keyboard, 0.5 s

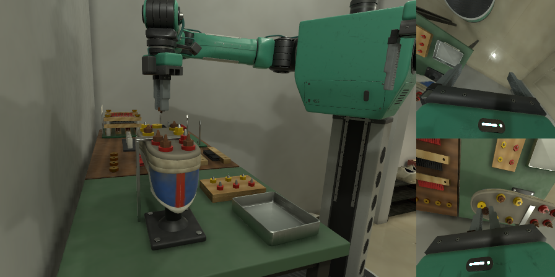R -113 59 644, 0 100 -1, 66 0 -75, 15. L 347 -10 401, 1 100 0, 69 0 -72, 110. Camera 286, 1 21 98, 100 -4 0

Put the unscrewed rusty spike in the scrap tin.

R> d111 f32 s59 e7 x15
